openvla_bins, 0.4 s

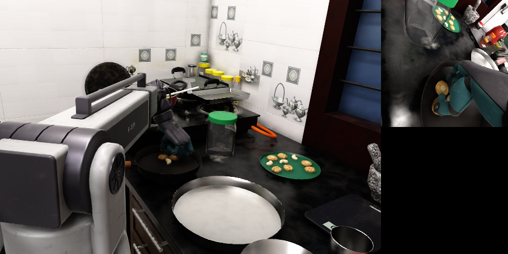R -54 102 1022, -22 89 39, 92 32 -23, 18, tips 17 22 105, 17 74 105, 7 36 87, -9 31 78, -18 32 70. Base. Camera 1319, 5 -93 -35

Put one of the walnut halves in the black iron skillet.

148 113 121 126 131 125 46 128 128 128 128 127 128 128 128 128 128 128 128 128 128 128 128 128 128
